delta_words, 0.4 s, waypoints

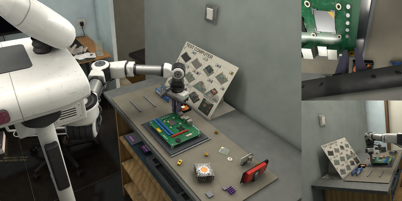R 126 772 1083, 0 100 0, -75 0 67, 15. Base. Camera 827, 0 55 84, 100 0 0

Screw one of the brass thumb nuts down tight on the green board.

R up 1 cw 38 open 15 B500500500
